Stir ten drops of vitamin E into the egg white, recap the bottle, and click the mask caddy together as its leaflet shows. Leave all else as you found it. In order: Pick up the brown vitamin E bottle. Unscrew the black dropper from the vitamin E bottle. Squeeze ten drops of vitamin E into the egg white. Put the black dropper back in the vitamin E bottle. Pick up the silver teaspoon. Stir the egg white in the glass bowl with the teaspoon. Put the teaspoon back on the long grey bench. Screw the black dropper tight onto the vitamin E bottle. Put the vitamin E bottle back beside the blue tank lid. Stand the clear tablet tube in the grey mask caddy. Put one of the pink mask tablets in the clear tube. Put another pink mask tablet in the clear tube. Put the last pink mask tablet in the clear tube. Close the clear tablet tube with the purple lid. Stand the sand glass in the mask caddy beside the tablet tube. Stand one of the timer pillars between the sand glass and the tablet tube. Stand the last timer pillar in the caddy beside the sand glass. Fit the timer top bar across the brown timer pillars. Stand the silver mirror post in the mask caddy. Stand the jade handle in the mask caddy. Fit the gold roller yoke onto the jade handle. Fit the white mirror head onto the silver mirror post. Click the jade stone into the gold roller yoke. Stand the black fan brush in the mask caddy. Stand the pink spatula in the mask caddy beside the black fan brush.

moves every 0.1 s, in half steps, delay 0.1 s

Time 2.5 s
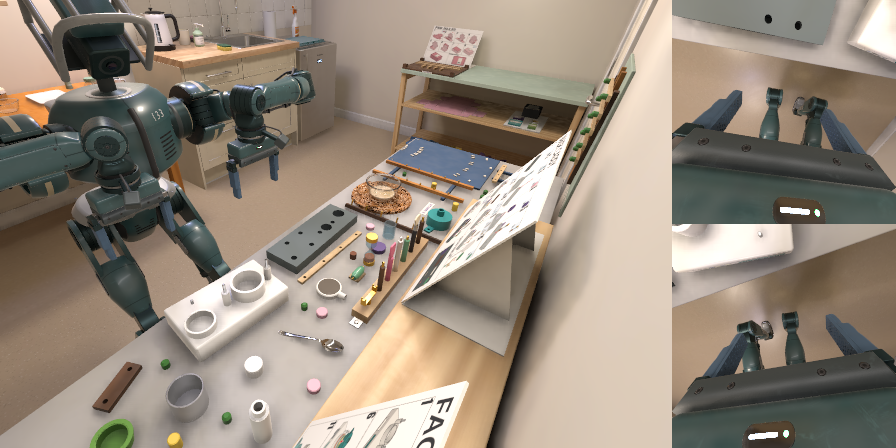C535 R408612387501600500438500421110e343569349 L453613443499600501438500421110e475568515

hold
R500496500 L500496500
R500484500e500484500 L500484500e500484500
R500470500e500468500 L500470500e500468500
R500458500e500458500 L500458500e500458500
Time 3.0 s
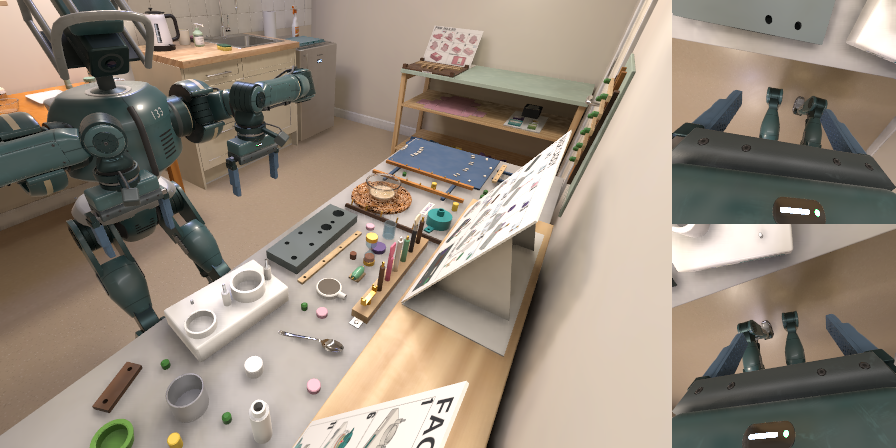C535 R408610386501600500438500421110e343568349 L453610443499600501438500421110e475566515

R500450500e500456500 L500450500e500456500
R500448500e501454502 L500446500e499454498
R500454500e500458500 L500454500e500458500
R500460500e500460500 L500462500e500460500
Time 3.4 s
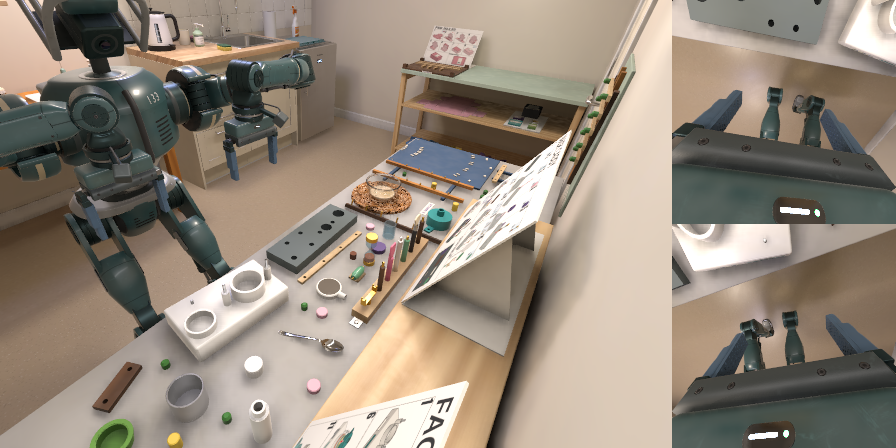C535 R408599387501600500438500421110e343558350 L453599443499600501438500421110e475556515

R500462500e500460500 L500462500e500460500
R500460500e500460500 L500460500e500460500
R500462500e500460500 L500462500e500460500
R500462500e500460500 L500464500e500460500
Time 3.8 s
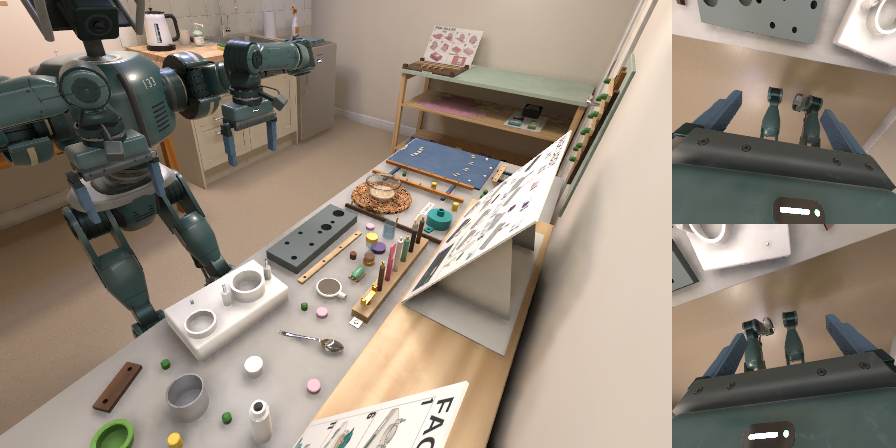C535 R408590387501600500438500421110e343549350 L453590443499600501438500421110e475547515

R500464500e500462500 L500466500e500462500
R500474500e499468498 L500474500e501468502
Re499482498 L500488500e501482502
hold
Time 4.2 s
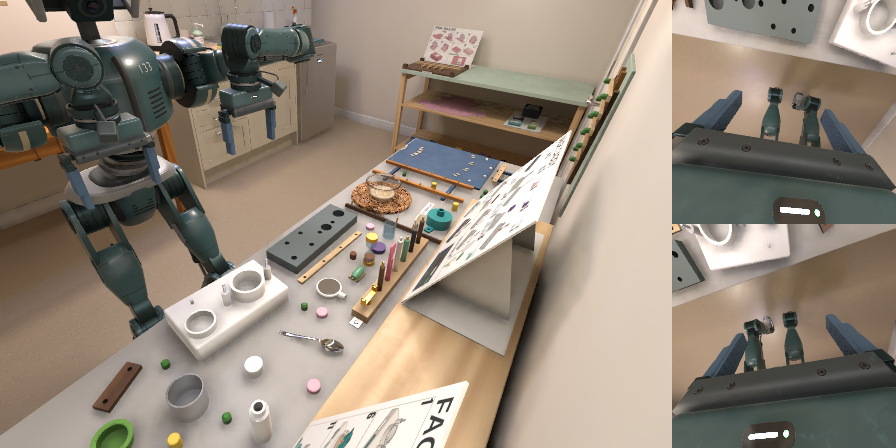C535 R408583387501600500439500421110e343541349 L453583443499600501438500421110e475539515

R500500500
hold
hold
R493500488499500498460 L511498512498500497460
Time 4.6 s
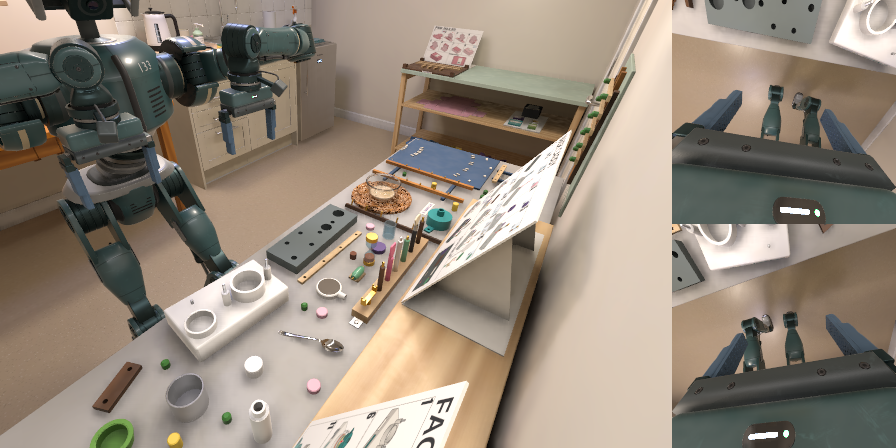C535 R408583387501600500438500421110e343540349 L453584443499600501438500421110e475539515

R485500474496500495460 L525500526496500495460
R472500453493500490460 L543500547493500490460
R462502433490500487500 L560502565490500487462
R456502423489500486500 L567502575489500486500
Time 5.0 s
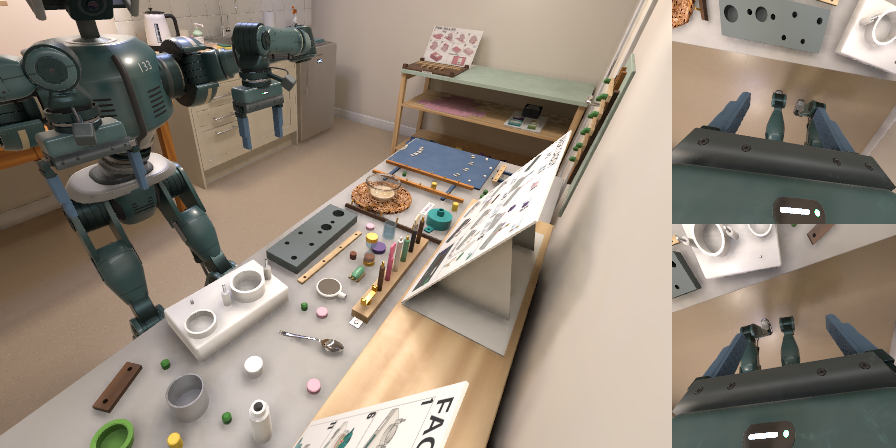C535 R403584379506600496438501421109e336542348 L460584451505600496438500421084e475540523

R454502419488500487460 L571502577490500483500
R455502421488500487464 L570500575490498483500
R459502426489500488500 L563500570491498484500
R469502446491500492500 L547500552493500490500
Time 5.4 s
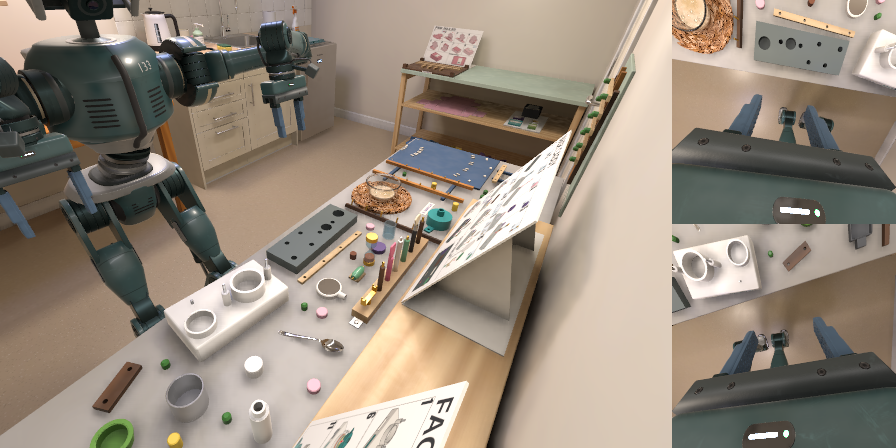C535 R393584361517598487439500421073e316548348 L476584467517598487439500421060e470547545

R482500466495500494500 L531500534495500494500
R492500483 L516500515
L505500504
hold
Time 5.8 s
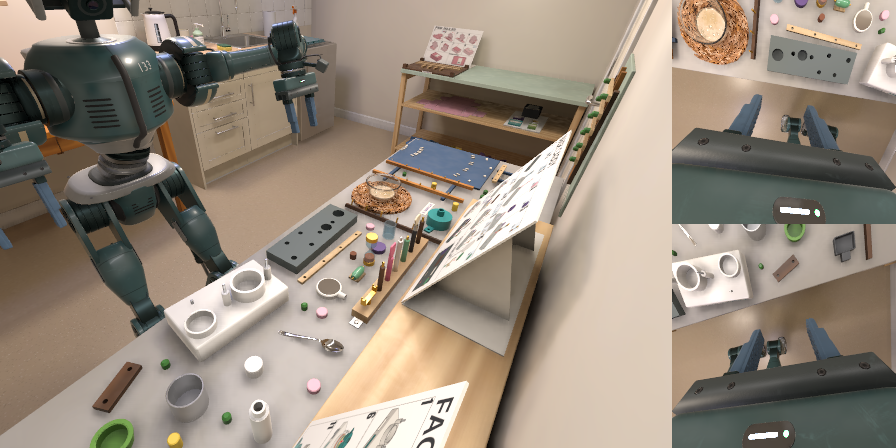C535 R390584355521597485439501421060e307551350 L482584473521596484439500421060e465551555

hold
hold
B503501501
B513502502
B526505504
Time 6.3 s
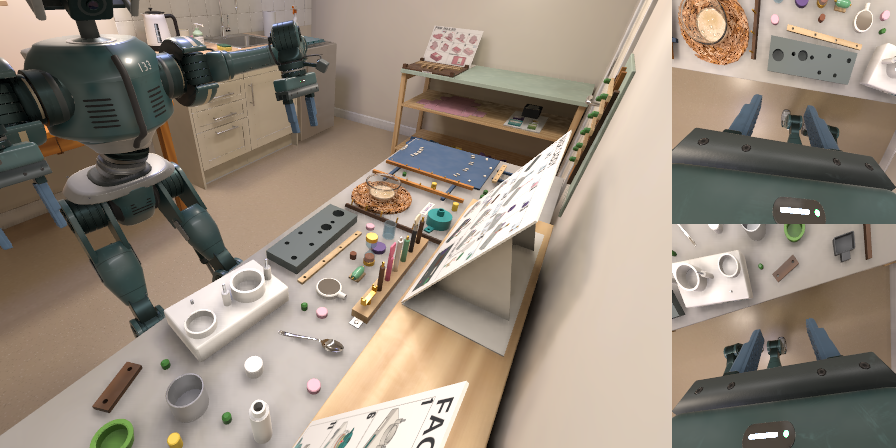C535 R390584355521597485439500421060e307551350 L482584473521596484439500421060e466551555

B538508507
B548510509
B555511510
B559512510
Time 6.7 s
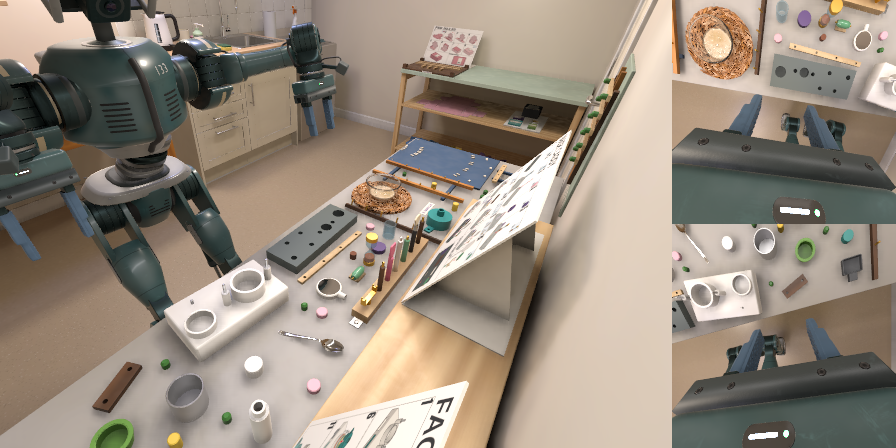C535 R407584348521597485440500420060e324551342 L496584469521596484440500420060e478551550

L502502499 B559512510
B555511510
B549510509
B539508507
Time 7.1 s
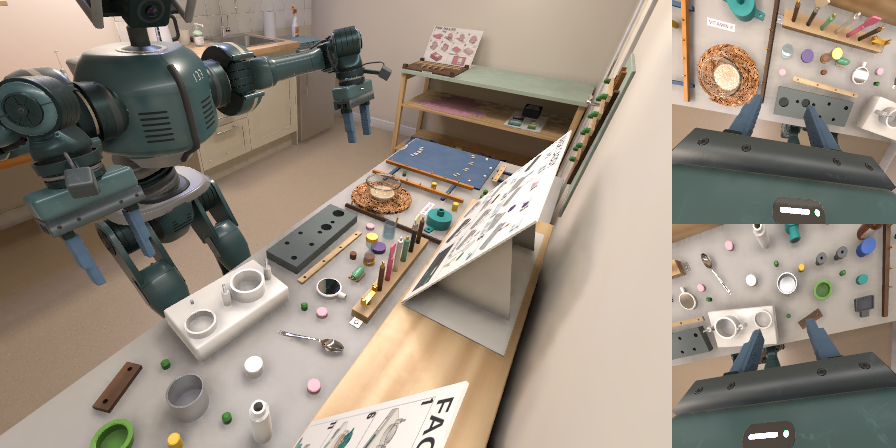C535 R435584338521597486443500418060e352551329 L520584461521597485443500418060e500551542

B527505505
B514503503
hold
hold
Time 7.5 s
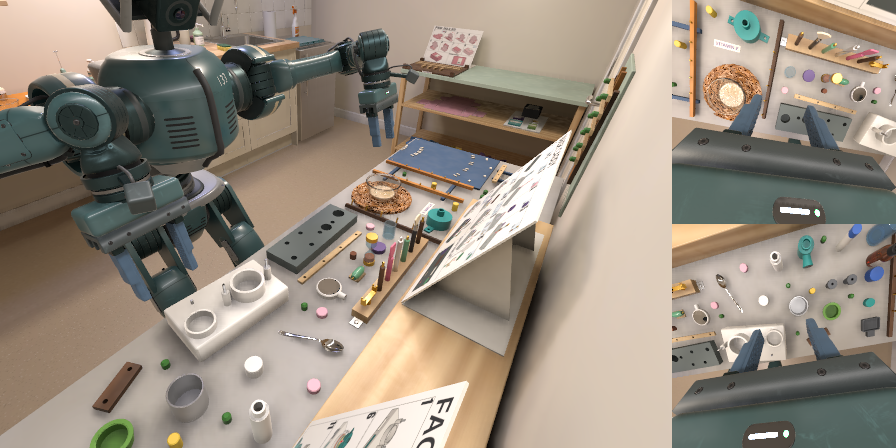C535 R449584334521597486444500417060e367551323 L533584458521597485444500417060e511551539

hold
hold
hold
hold
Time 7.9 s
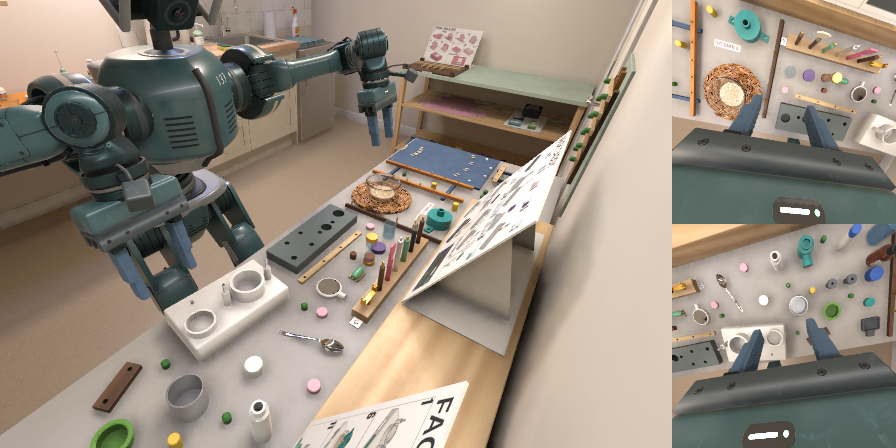C535 R449584334522597486444500417060e366551324 L532584459522597485444500417060e510551539

hold
R497504492502508499487
R495506484504518499500
R491512469509534498500
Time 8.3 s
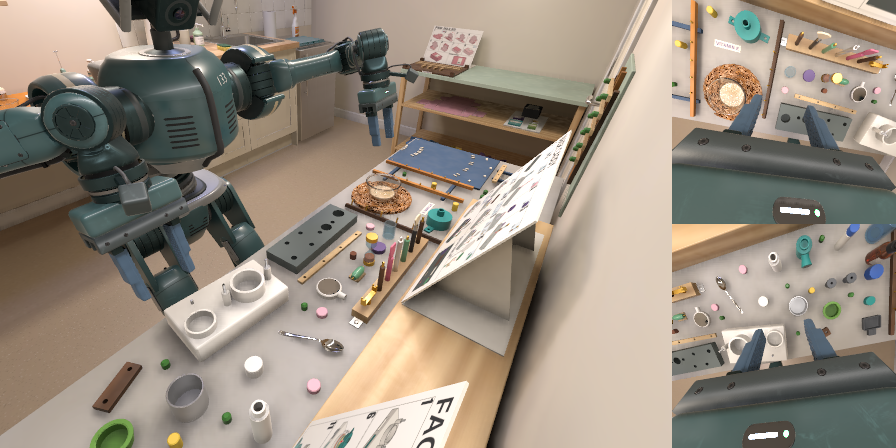C535 R448585333521597486441501419050e366551324 L532584459522597485444500417060e510551539

R486518455513550498500
R481526442518566497500
R480530430518580497500
R478532424518586497500
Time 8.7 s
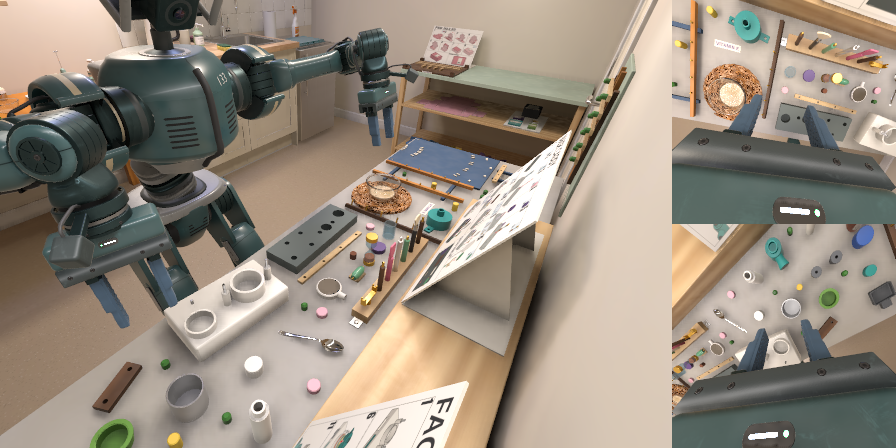C535 R445589322518598489413511452047e362554324 L532584459522597485444500417060e511551539

R476532423518588497500
R475532421517590500500
R475532421516590501500
R476532423513588500500e503500500
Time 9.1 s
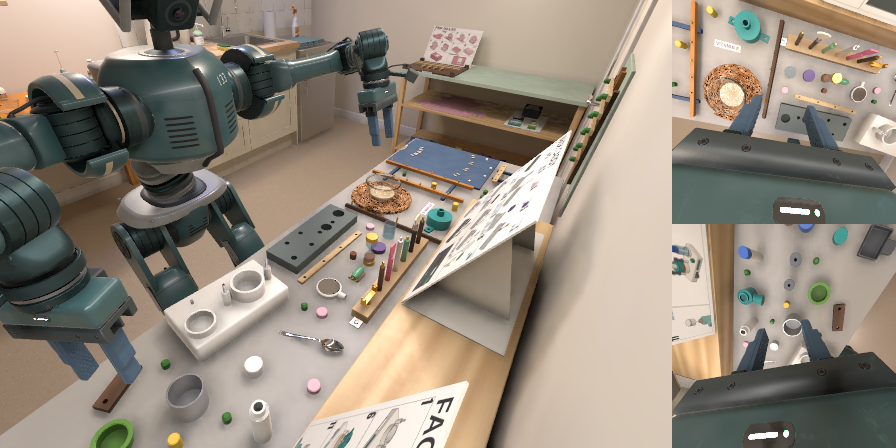C535 R439597304512599492403514520047e360556325 L532584459522597485444500417060e511551539

R476530423511588502500e510496497
R478530421511590502500
R478532421510590503500
R476532423508590504500
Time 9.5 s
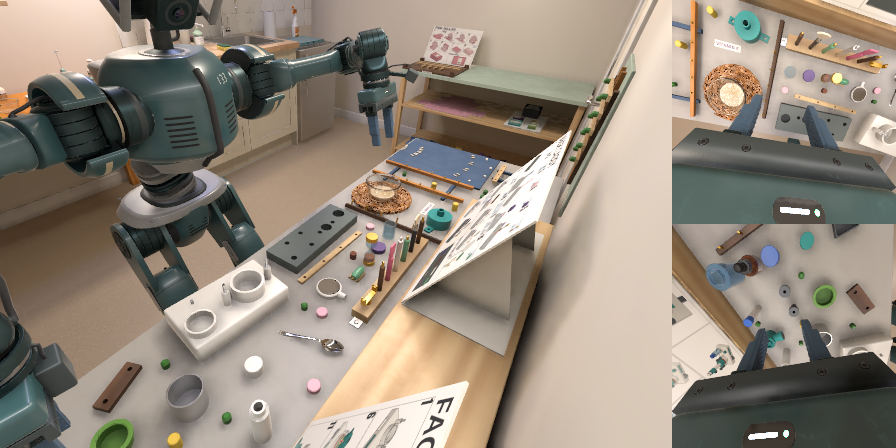C535 R433605284507600496446507584047e364556324 L532584459522597485444500417060e511551539

R478532424508588504500
R479530426505586504500
R481528432504580505500
R486524445504566505500
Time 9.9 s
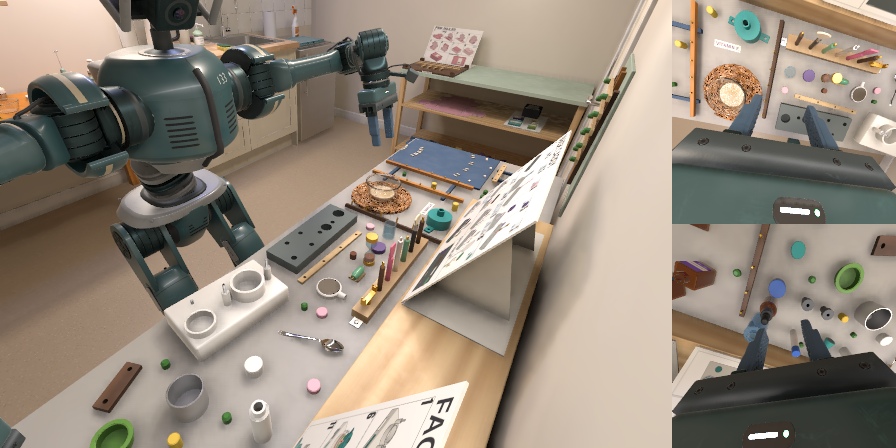C535 R429611270502600499502501600047e371558322 L532584459522597485444500417060e510551539

R490522460501550504500
R495524476500528503500
R497526490
R500516497
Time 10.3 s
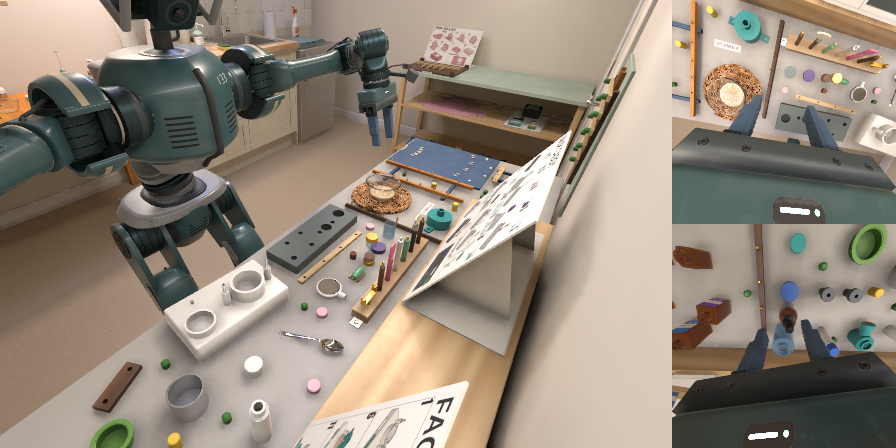C535 R426616262500600501533499594047e379559321 L532584459522597485444500417060e511551539

hold
R503500500
hold
R500500500
hold
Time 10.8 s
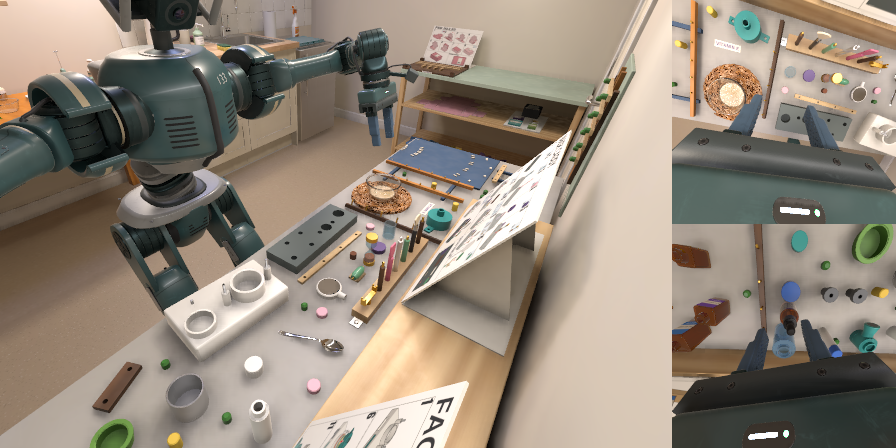C535 R426617262500600500532500595047e380560321 L532584459522597485444500417060e511551539

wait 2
R510504503500500500490
R516512505
R516524505
R510536503
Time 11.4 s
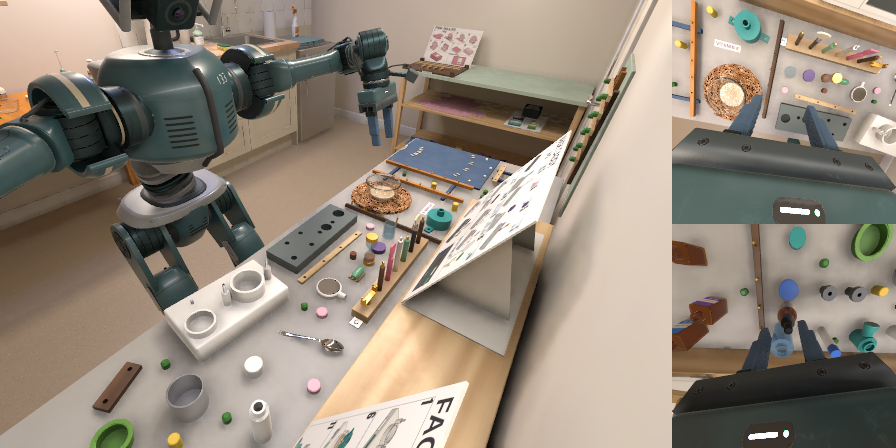C535 R428619263500600500532500595037e381560321 L532584459522597485444500417060e511551539

R504544502
R501544502
R500536500
R500524500
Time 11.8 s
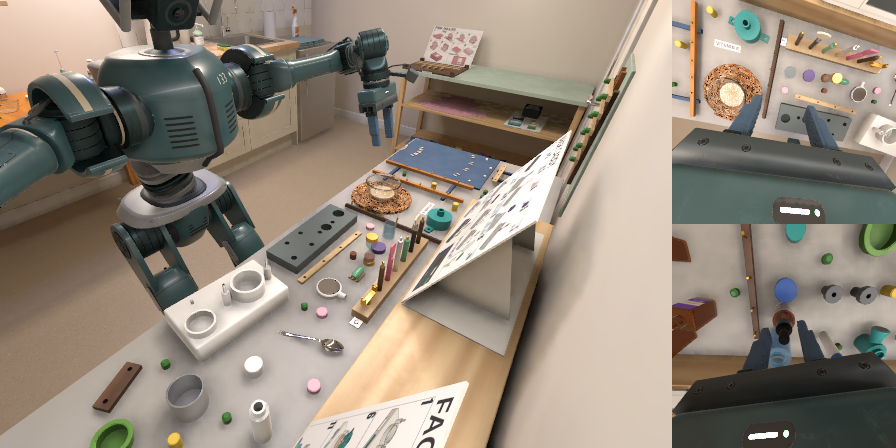C535 R430627263500600500532500595037e383564321 L532584459522597485444500417060e511551539

R500512500
hold
hold
R500500500499502498463
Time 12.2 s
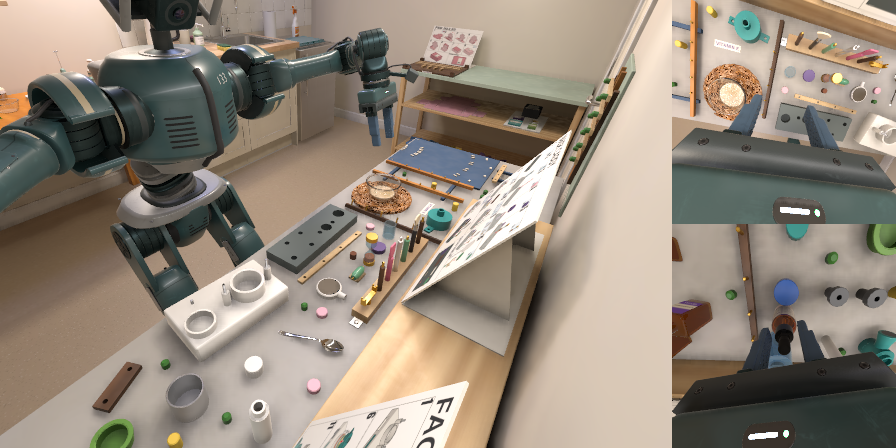C535 R430631263500600500532500595037e383565321 L532584459522597485444500417060e511551539

hold
R500500500500500500500
hold
hold
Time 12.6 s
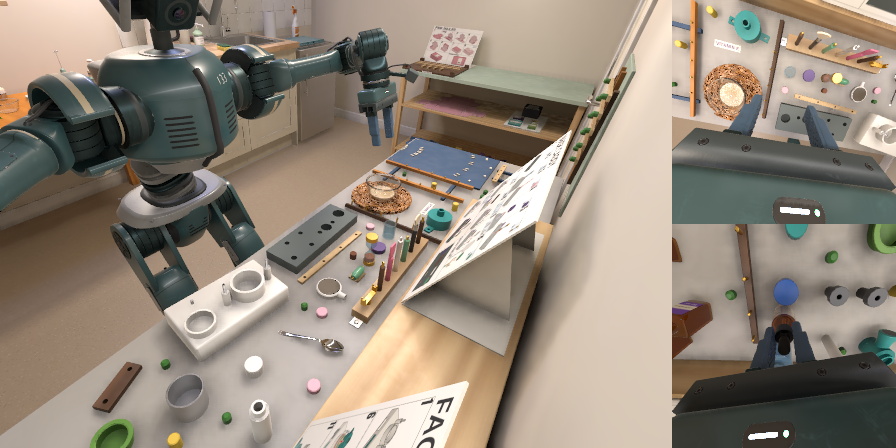C535 R430631263500600500533500594023e382565321 L532584459522597485444500417060e511551539

hold
hold
hold
R502484499 L498502497497492502500
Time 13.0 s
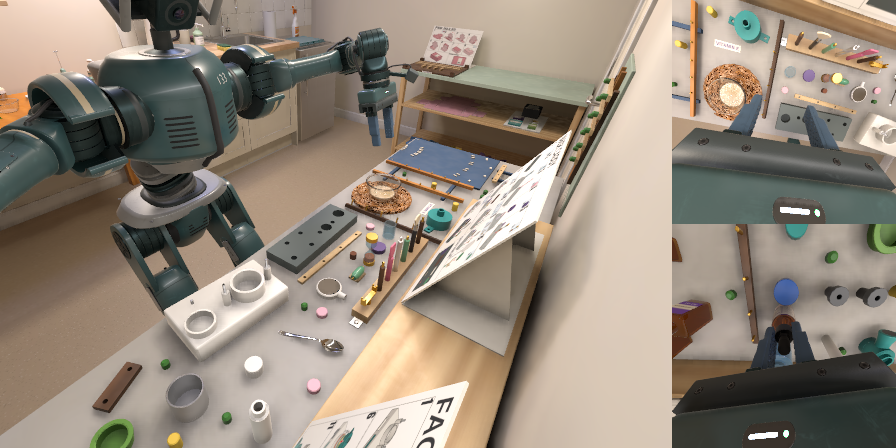C535 R430631263500600500533500594023e383565321 L532584459522597485444500417060e511551539

R502464499e499480498 L492504493493482508500
R500436500 L487504490490470513500
R498412501 L484506485483456518500
R501400502 L477510480479442526500
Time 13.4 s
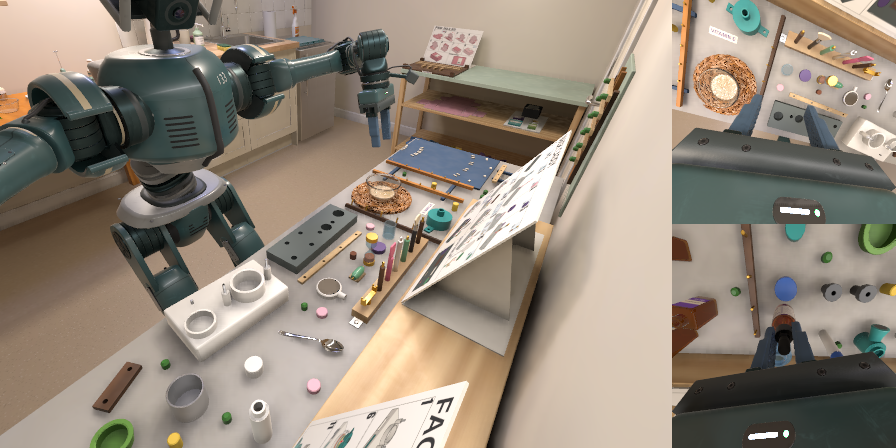C535 R430623263500600500533500594023e382561321 L531585457518597484456493410060e511551539

R503400508 L472512476479430531500
R509418536501508502500 L471512472479424536500
R518442564500516500500 L468512471482422539500
R525466586500522500500 L469512473484420542500
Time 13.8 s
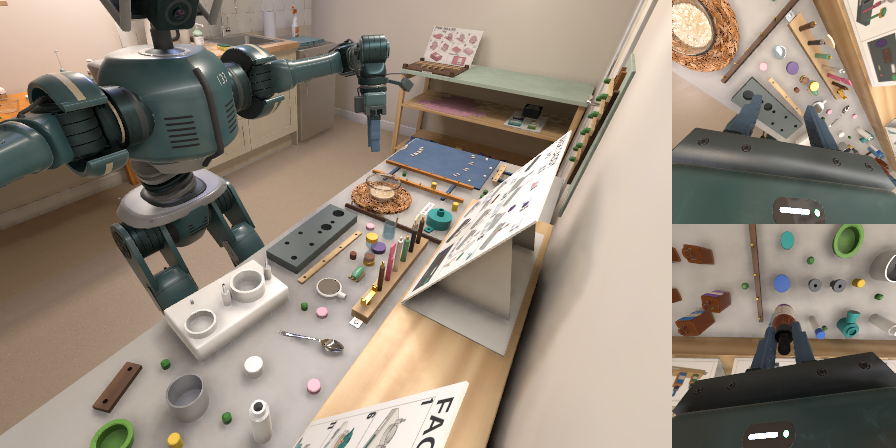C535 R431602267500600500535500594023e379555321 L525587452506597476509475404060e511552538

R528486597501524502500 L469512473488420544500e500498500
R529498601501524502500 L469512473491422544500
R529500601502524499500e478496504 L470512470492424546500
R529498601502524499500 L469512473497424550500
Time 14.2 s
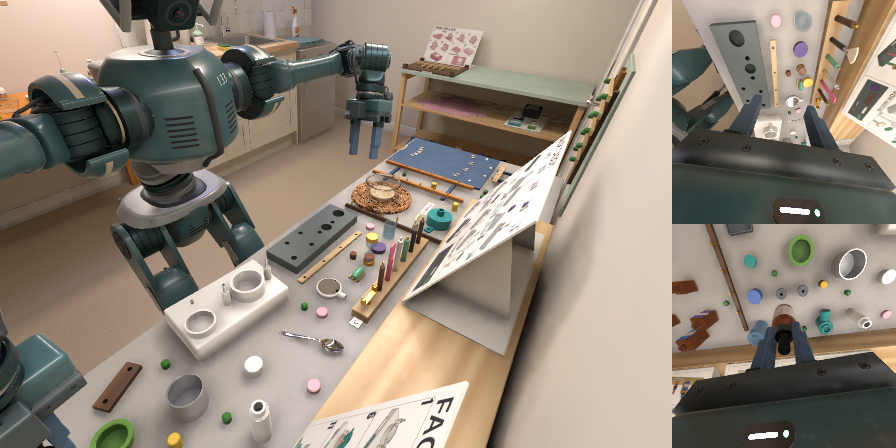C535 R437598287500600499551501586023e371554322 L518590446492594467570482431060e512552538

R529498601501524502500 L471510475501426552500
R530500603501524502500 L469510473503426553500
R532500601502526499500 L468512471505426554500
R532498601502526499500 L468510471510430556500
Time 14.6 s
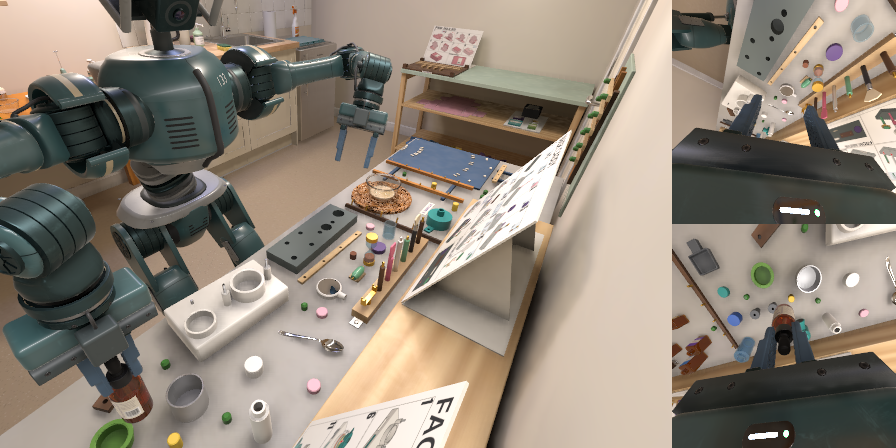C535 R443597309500600499566501575023e370553322 L511592440477588459597516482060e513554537

R530498603503524500500 L469510473512432559500e504498495
R529498601501524502500 L471510475515434559500
R529496601500524500500 L469510473519434558500
R531498600502524499500e547480499 L468510474523436560500
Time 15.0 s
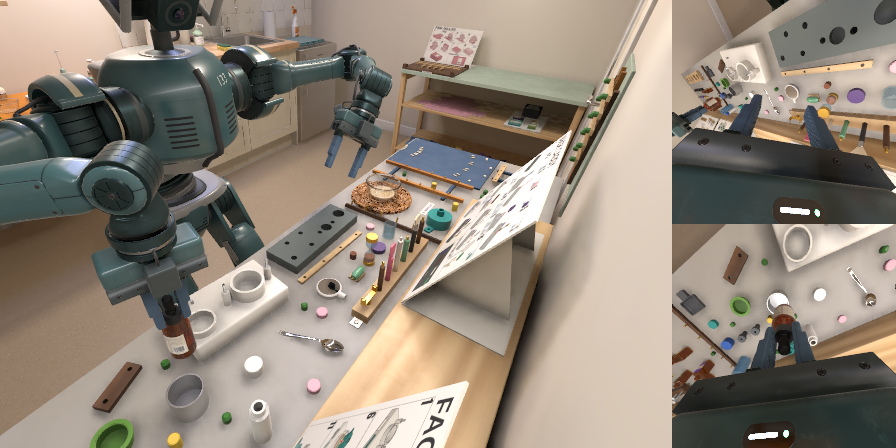C535 R450597331499600500579501561023e376552322 L504594434463580452576555534060e514554535

R529498598502524499500e554478502 L468508474523440563500
R529496598500524500500 L469510473527442565500
R531496600500524500500 L471510475530444565500
R531498600502524499500 L471508475531448564500
